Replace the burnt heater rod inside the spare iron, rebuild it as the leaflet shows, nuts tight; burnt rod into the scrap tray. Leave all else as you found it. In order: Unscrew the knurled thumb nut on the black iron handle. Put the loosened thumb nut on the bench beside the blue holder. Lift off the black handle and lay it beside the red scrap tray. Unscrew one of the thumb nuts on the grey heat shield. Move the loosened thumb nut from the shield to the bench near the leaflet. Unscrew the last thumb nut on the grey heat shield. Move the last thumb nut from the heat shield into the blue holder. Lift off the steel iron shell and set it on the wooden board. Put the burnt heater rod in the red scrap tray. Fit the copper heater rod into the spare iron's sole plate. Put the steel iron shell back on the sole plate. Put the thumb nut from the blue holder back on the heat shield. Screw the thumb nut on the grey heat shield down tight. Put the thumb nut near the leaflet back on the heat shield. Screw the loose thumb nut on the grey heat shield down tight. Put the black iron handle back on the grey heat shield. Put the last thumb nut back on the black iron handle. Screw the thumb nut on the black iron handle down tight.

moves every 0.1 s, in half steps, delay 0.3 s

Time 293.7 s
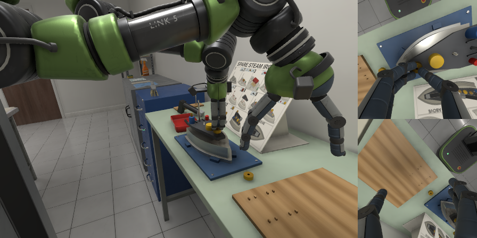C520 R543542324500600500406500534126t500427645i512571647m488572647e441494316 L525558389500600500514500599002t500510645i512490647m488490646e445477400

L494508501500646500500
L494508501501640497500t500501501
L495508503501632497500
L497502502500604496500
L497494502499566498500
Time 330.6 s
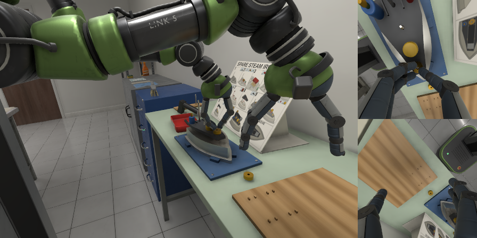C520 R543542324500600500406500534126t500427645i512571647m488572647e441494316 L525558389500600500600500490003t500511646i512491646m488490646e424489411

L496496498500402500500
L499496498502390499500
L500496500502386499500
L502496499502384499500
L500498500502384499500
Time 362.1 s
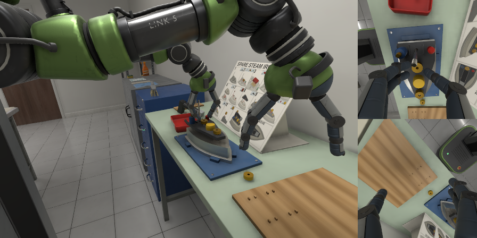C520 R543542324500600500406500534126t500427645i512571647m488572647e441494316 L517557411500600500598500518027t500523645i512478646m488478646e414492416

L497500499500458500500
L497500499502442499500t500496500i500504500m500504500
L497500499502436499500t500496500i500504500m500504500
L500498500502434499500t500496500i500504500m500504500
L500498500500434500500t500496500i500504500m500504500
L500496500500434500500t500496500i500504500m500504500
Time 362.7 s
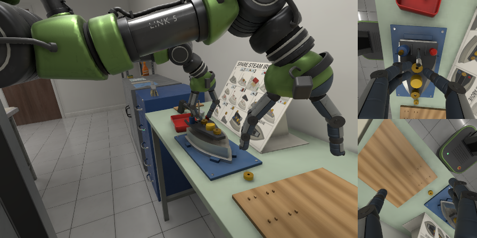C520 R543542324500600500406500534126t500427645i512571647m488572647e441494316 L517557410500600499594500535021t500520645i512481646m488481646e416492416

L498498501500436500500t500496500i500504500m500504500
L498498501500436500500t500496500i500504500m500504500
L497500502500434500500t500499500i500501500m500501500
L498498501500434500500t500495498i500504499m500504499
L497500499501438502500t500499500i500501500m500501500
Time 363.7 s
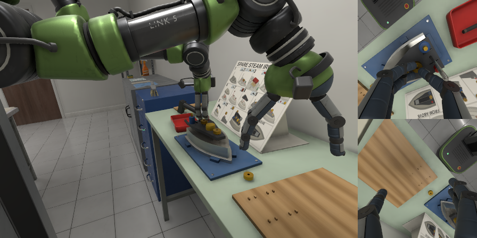C520 R543542324500600500406500534126t500427645i512571647m488572647e441494316 L518557410500600500529500596002t500510644i512490646m488490646e428488411

L496506500500640500500i500498501
L498504504501638497500t500500501i500500501m500500501
L498504504500632496500t500494497i500505498m500505498
L499500505500602496500
L500490504500562496500t500496499i500503499m500502499
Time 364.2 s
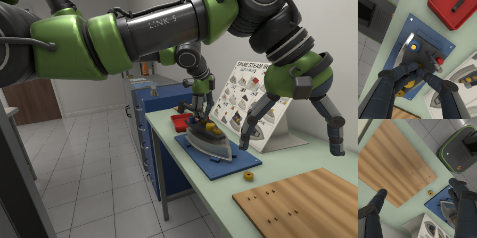C520 R543542324500600500406500534126t500427645i512571647m488572647e441494316 L517558410498600499576501566000t500507643i512493645m488493645e421490414

L502484503501504497500t500506503i500496502m500495502
L498486501499448498500
L497492499499428498500i500496502m500496502
L497496499501446497500t500503501
hold
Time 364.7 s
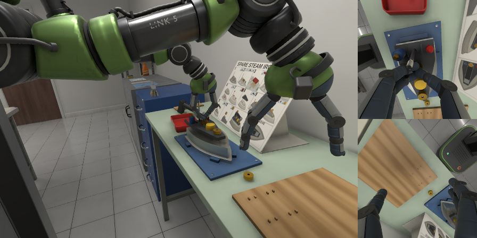C520 R543542324500600500406500534126t500427645i512571647m488572647e442494316 L518558411499600500600501510000t500505643i512494645m488495645e414492417

hold
hold
hold
L498498501500494500500
L498498501500482500500
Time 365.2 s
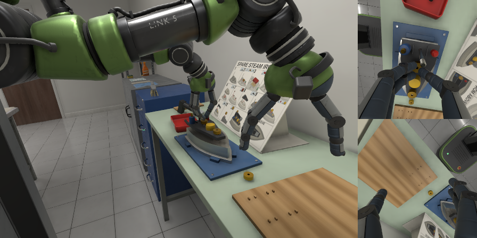C520 R543542324500600500406500534126t500427645i512571647m488572647e441494316 L517557410500600500591500541003t500511645i512491647m488491647e416492415

L497500499500444500500
L497500499500402500500
L500498500500372500500
L500498500500366500500
L501506502502402499500
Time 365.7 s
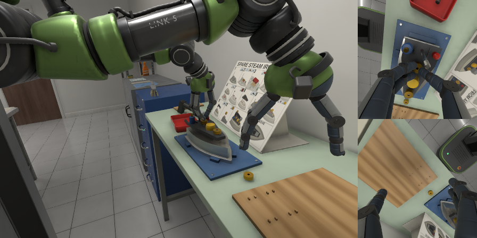C520 R543542324500600500406500534126t500427645i512571647m488572647e441494316 L517557410500600500583500556003t500511645i512491647m488491647e417492415

L498514501503452501500
L498514501501526502500
L496510500501586502500
L497508502500624500500
L495508503500640500500t500499500m500498501
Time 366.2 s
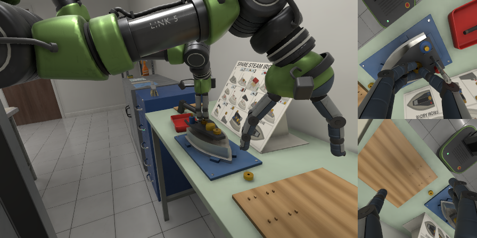C520 R543542324500600500406500534126t500427645i512571647m488572647e441494316 L518558410500600500532500595003t500511645i512491646m488491646e428488411

L496508505501638497500m500497501
L496508505501632497500t500498500i500498501
L498500504501602497500
L498492504501562497500m500496502
L498490504501504497500
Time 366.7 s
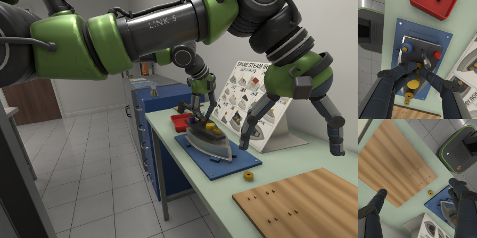C520 R543542324500600500406500534126t500427645i512571647m488572647e442494316 L518558410499600499591502541003t500512646i512491646m488492646e418491415

L497490502501450497500t500498499i500499501
L496492500499406498500i500500501m500501500
L499494498501380497500t500500499i500501500
L500496500502364499500t500501500m500502499
L503498501502356499500
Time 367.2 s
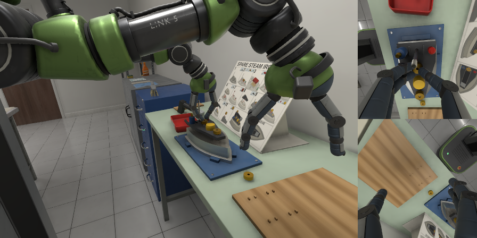C520 R543542324500600500406500534126t500427645i512571647m488572647e442494316 L517557410499600500597501525004t500510645i512489647m488489648e415492416

L504500502502368499500
L501508502502408499500
L498514501503466501500
L497512499501538502500
L496510500500596500500
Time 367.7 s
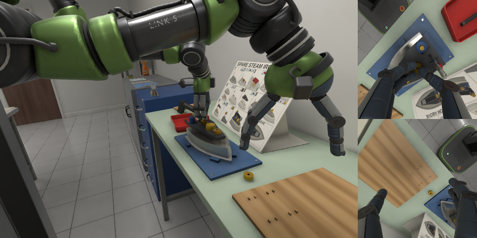C520 R543542324500600500406500534126t500427645i512571647m488572647e442494316 L517557410500600499538501592003t500510645i512490647m488491647e425489412

L496510500500630500500
L496510500500640500500m500499500
L497508502500638500500t500500501i500499500
L497508502499628498500
L497500502500596496500
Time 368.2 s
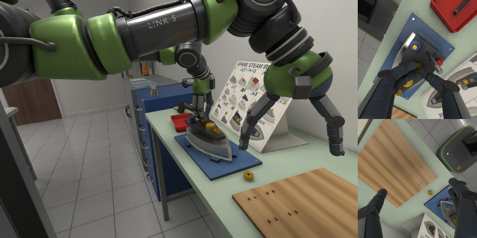C520 R543542324500600500406500534126t500427645i512571647m488572647e442494316 L518558410499600500578501563003t500511645i512491646m488491646e420491414

L497492502
L496490500499524498500
Lt500501501
Lt500501500
Lt500500499
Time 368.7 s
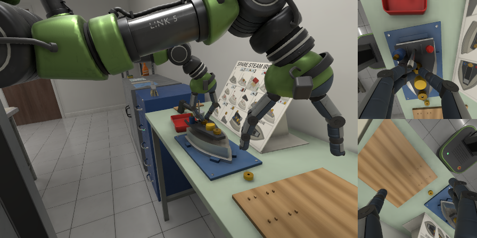C520 R543542324500600500406500534126t500427645i512571647m488572647e442494316 L517558410500600500600500508003t500511646i512490646m488490646e414492417

hold
hold
L498498501500462500500
L498500501500422500500
L500500500502388499500
L500498500502370499500
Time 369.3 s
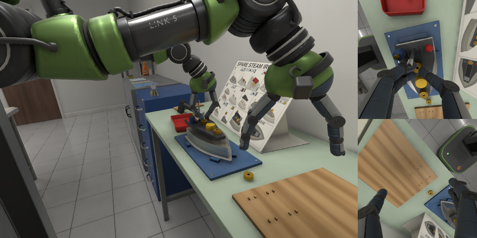C520 R543542324500600500406500534126t500427645i512571647m488572647e441494316 L517557410500600500600500506004t500511645i512490646m488490646e414492417

L502498499502360499500
L503496501502356499500
L501502502503382498500
L499510503504428500500
L497514499503496501500
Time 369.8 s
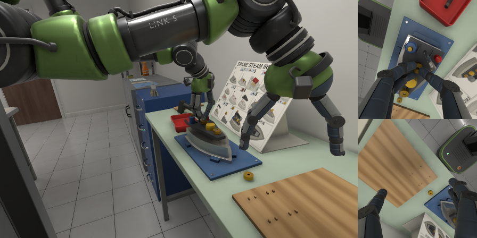C520 R543542324500600500406500534126t500427645i512571647m488572647e441494316 L517557410499600499571502570004t500511645i512490646m488490646e420491414

L497510499500564500500
L496508500498612501500t500500501
L496508500498636501500
L496508500500640500500m500500501
L496510500499636498500
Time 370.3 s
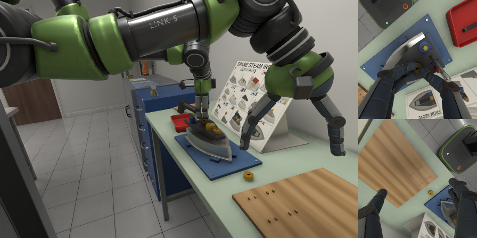C520 R543542324500600500406500534126t500427645i512571647m488572647e441494316 L518558410500600500539500592003t500511645i512491646m488491646e427488412

L496506500501618497500
L497498502501578497500
L497492502501530497500
L496492500499470498500
L497492499499422498500
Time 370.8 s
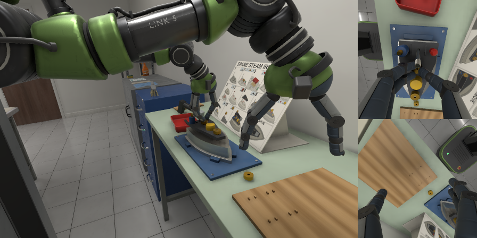C520 R543542324500600500406500534126t500427645i512571647m488572647e442494316 L518558410499600500597501523003t500511645i512490646m488490647e416492416

L497494499499388498500
L500496500500368500500
L502498499502358499500
L503496501502358499500
L503504501503392498500
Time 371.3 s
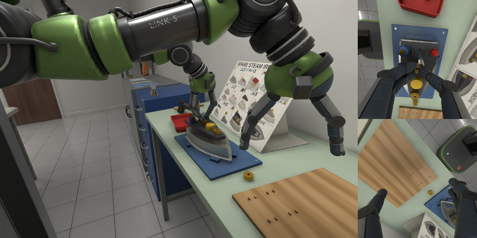C520 R543542324500600500406500534126t500427645i512571647m488572647e441494316 L517557410499600500591501541003t500511646i512490646m488490647e416492415

L501512502
L497514499500512500500
L496510500500574500500
L494508501498618501500m500499500
L495508503501638502500t500499499
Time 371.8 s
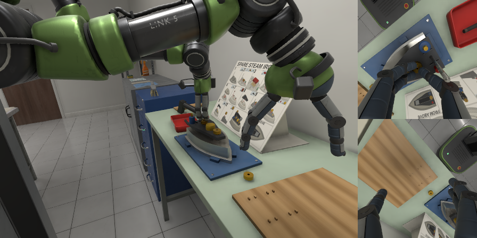C520 R543542324500600500406500534126t500427645i512571647m488572647e442494316 L518558410500600500530500596003t500511646i512490646m488491647e428488411

L495508503502640499500i500500501m500497501
L495508503501634497500
L496502505501610497500t500498499
L498494504501570497500
L499490505501518497500t500497499m500496501
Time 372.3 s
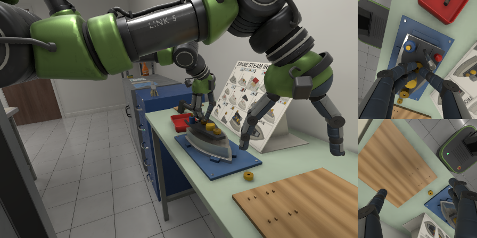C520 R543542324500600500406500534126t500427645i512571647m488572647e442494316 L518558410499600500590501544003t500512646i512491646m488492646e417492415

L498490504499460498500i500499501m500497501
L497492502499414498500m500500501
L499494498499384498500t500500501m500501500
L501496497502366499500i500500499
L502496499502358499500t500501500m500501499
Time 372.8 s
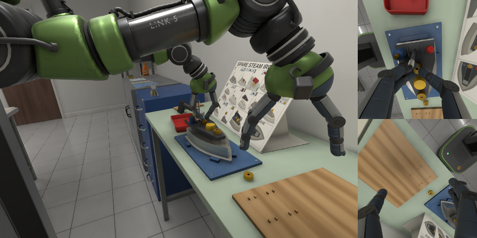C520 R543542324500600500406500534126t500427645i512571647m488572647e442494316 L517558411499600500599501516003t500510645i512490647m488489647e415492416

L503498501503362498500t500501500
L501506502503400498500
L500514500502452499500
L497514499501524502500
L496508500501584502500
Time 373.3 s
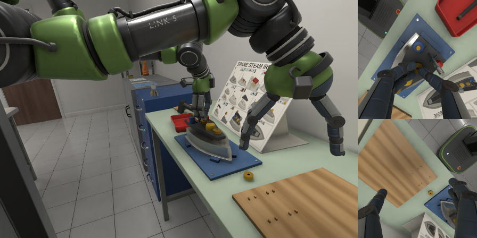C520 R543542324500600500406500534126t500427645i512571647m488572647e442494316 L517557410500600499541501591003t500510645i512490646m488490647e427488411

L494508501500624500500i500500501
L495508503500640500500
L495508503500640500500m500498502
L496508505501632497500t500498500
L498502504501602497500i500499502
